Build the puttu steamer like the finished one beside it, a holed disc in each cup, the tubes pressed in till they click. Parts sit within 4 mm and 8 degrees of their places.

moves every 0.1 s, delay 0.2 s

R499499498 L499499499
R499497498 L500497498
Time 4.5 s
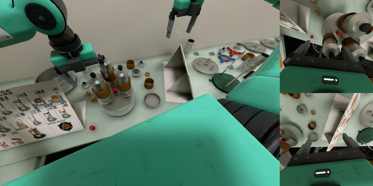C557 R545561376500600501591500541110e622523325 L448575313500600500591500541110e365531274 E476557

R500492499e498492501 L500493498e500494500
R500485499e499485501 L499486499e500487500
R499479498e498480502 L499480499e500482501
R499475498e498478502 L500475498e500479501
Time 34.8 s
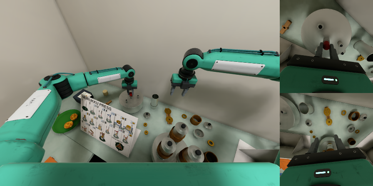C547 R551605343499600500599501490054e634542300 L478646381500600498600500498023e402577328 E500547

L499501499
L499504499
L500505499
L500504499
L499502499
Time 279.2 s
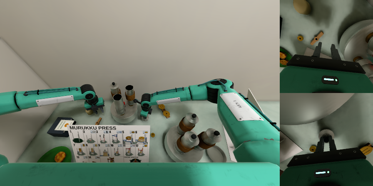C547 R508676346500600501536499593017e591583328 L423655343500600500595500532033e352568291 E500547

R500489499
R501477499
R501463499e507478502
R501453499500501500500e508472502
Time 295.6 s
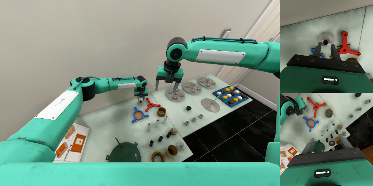C547 R532595343500600500598500482083e620538312 L499670384500600500600500505033e428584332 E500547

hold
hold
hold
L498498499
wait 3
L498506499
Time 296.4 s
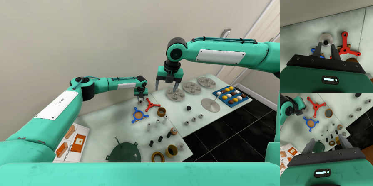C547 R532595343500600500598500482083e620538312 L498669384500600500600500505033e427583332 E500547

L496512500
L497515500
L498513499
L499508498
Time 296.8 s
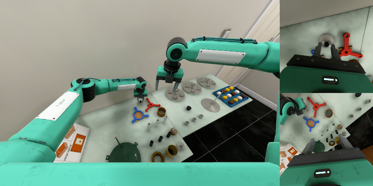C547 R532595343500600500598500482083e619538312 L497673384500600500600500505033e428585332 E500547

hold
hold
hold
L499499499500500500467
hold
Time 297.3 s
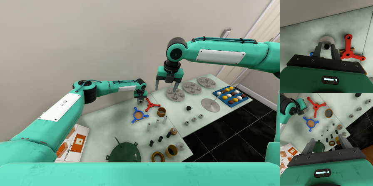C547 R532595343500600500598500482083e619538312 L497676384500600500600500505033e429588331 E500547

hold
hold
R499501499 L499495499
R500504500 L499489499
R501510501 L499477499
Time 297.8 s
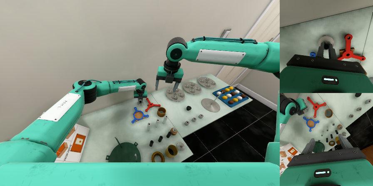C547 R532595343500600500598500482083e619539312 L497676384500600500600500505017e428587331 E500547

R503517503 L499464499e494478505
R504524505 L499454499
R505530506 L499449498
R506534507500501500500 L495449494
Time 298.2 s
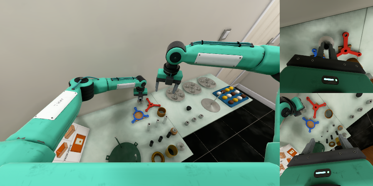C547 R533601344500600500598500482083e620543312 L497664384500600500600500505017e425578333 E500547

R506535507 L488451486500501500500e478473500
R506535507 L482454480e471473497
R505534507 L478457476499501500500e470476495
R505535507 L477459474499501500500e468478493
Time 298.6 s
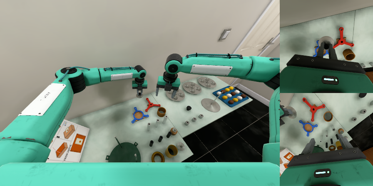C547 R536617348500600500598500481083e621551313 L494642380500600501600500504017e414566332 E500547

R506536508500501500500 L477460473500501500500e469478491
R506536508 L476462472e469480489
R506534508e497515503 L475461472499501500500e469479487
R505535506e496516503 L475461471499502500500
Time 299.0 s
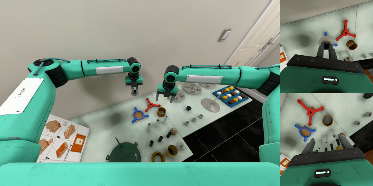C547 R539633352500600500598500480083e621559314 L485624369500600501600500502017e399556328 E500547

R505535506501501500500e496516503 L476461471
R505536506 L476462471
R504535505 L476462472499501500500
R503531503 L477462473
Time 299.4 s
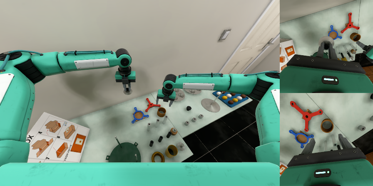C547 R542649355500600500598500479083e620565315 L474607357500600501600500501017e386546321 E500547

R502527501 L478465474499501500500
R500520500 L482472479
R500512499 L488481486e491490491
R500506499 L494489492
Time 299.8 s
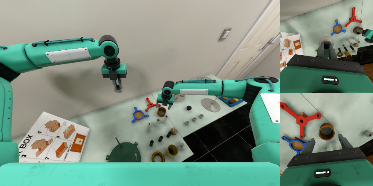C547 R543662357500600500598500479083e618572316 L464591346501600500600499499017e376540313 E500547

hold
hold
L500499499
hold
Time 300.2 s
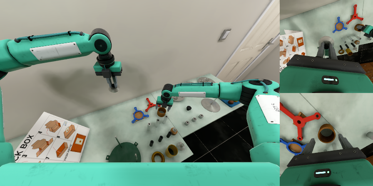C547 R543666357500600500598500479083e618573316 L462588343501600500600499499017e375539312 E500547

hold
hold
hold
L501500499
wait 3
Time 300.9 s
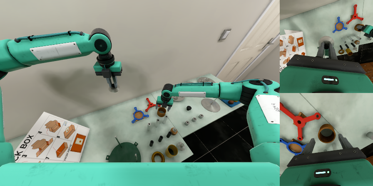C547 R543665357500600500598500479083e618573316 L462588343501600500600499499017e375539312 E500547

R501504500
R501510500
R501518500
R500522499
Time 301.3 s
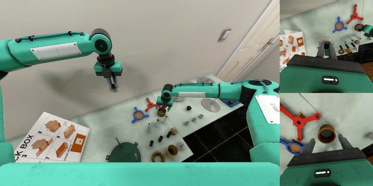C547 R543667357500600500598500479083e618574316 L462588343501600500600499499017e375539312 E500547

R500519499e493509503
R500512499
R500505499
hold
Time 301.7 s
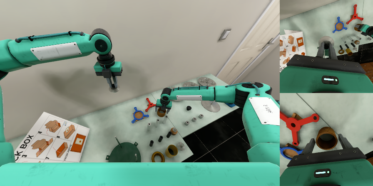C547 R543676358500600500598500479083e616578316 L462588343501600500600499499017e375539312 E500547

hold
R500499499500500500478
hold
hold
hold
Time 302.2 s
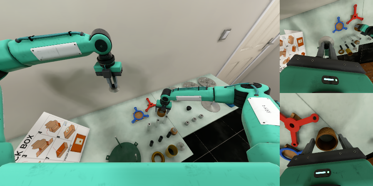C547 R543677357500600500598500479069e615579317 L462588343501600500600499499017e375539312 E500547

hold
R500499499500500500504
hold
hold
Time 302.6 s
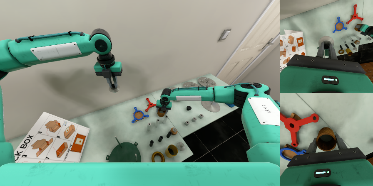C547 R543677357500600500598500479061e615579317 L462588343501600500600499499017e375539312 E500547

hold
hold
R500492499
R500483499
R500470499
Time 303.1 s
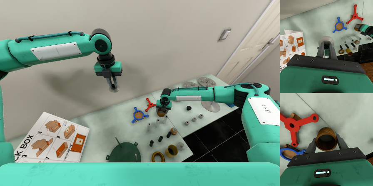C547 R543675357500600500598500479066e616578316 L462588343501600500600499499017e375539312 E500547

R500459499500501500500e508479498
R500452500500502500500e508475498
R500452499500504500500e508476497
R501458497500510500500
